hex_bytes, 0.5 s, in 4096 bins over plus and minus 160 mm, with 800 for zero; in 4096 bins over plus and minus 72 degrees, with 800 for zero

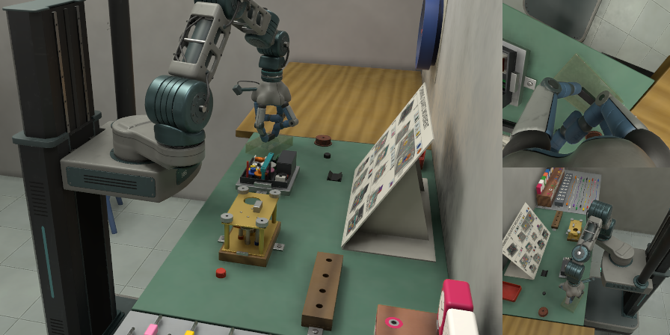R 65 568 1547, 0 100 0, 55 0 83, 33, tips 0 -25 158, -23 0 98, 0 27 158, -21 0 124. Base. Camera 617, 1 40 92, 100 -2 0

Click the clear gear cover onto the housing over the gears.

7DE7B972F7FF8018D6E4080081E7FC8008008008007DA7F3800800800800800800
